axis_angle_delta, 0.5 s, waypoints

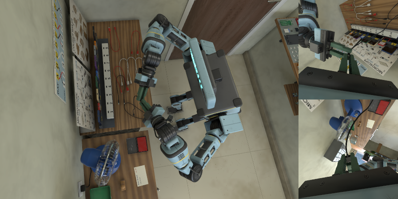R 535 29 437, 42 78 -46, -77 4 -63, 15. L 529 57 448, 30 -86 -42, 56 51 -65, 7. Base. Camera 669 304 1436, -17 -25 -95, -97 22 11

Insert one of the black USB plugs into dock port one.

right position: 0.0 0.0 0.0; gripper: 0.0
left position: 0.0 0.0 0.0; gripper: 2.2
